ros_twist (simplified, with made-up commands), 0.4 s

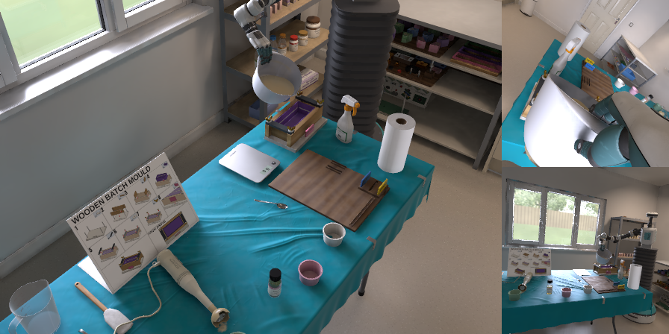R 473 -510 262, 10 12 -99, 75 64 16, 2, tips 15 39 124, 22 59 125, 4 53 126, -13 59 122, -27 80 108. Base. Camera 2501 -492 1434, -74 -3 -67, -4 100 0

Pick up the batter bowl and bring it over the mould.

twist: {linear: {x: 0.007, y: 0.008, z: -0.003}, angular: {x: -0.09, y: 0.10, z: 0.01}}
gripper: {position: 0.000}
thumb: {thumb_x: 0.000, thumb_y: 0.000, thumb_z: 0.000}
index: {index_x: 0.000, index_y: 0.000, index_z: 0.000}
middle: {middle_x: 0.000, middle_y: 0.000, middle_z: 0.000}
ring: {ring_x: 0.000, ring_y: 0.000, ring_z: 0.000}
little: {little_x: 0.000, little_y: 0.000, little_z: 0.000}
cmd_vel: {linear: {x: 0.000, y: 0.000}, angular: {z: 0.000}}
